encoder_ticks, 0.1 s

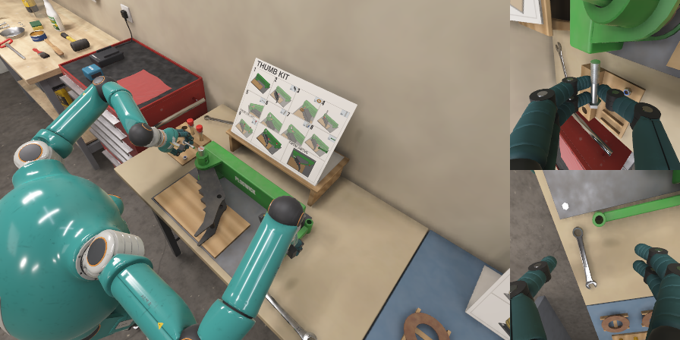R joints 143 120 -100 104 105 -107 23, 359 -514 163, -1 0 -100, 98 -17 -1, 98, tips 0 -58 146, 12 57 147, -12 57 147. L joints 120 48 -73 126 -118 104 -73, 496 48 133, 69 10 -72, -71 -8 -70, 4, tips 0 11 145, 12 -11 146, -12 -10 147. Torso joints 406. Base. Camera 81 -682 900, 49 44 -75, 67 -74 0
3672,3417,906,3230,3239,826,2311,98,0,-58,146,12,57,147,-12,57,147,3419,2589,1214,3480,710,3229,1223,4,0,11,145,12,-11,146,-12,-10,147,406,0,0,2048

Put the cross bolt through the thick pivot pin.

3670,3416,904,3231,3239,829,2312,98,0,-58,146,12,57,147,-12,57,147,3485,2520,1139,3433,744,3258,1239,0,0,-1,140,12,-1,143,-12,0,143,407,0,0,2048
